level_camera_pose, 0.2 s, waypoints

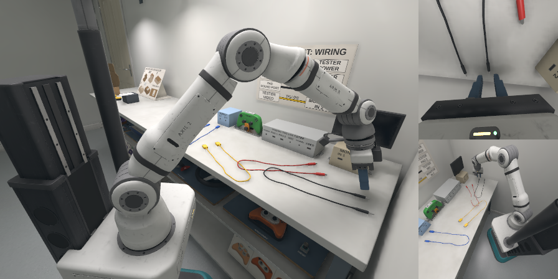R 466 377 466, 28 94 -18, 54 0 84, 25. Base. Camera 434, -1 43 90, 100 2 0
R616594367528594482554500584025 B500500500

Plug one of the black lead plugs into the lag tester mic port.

R616598367528594482552501585025
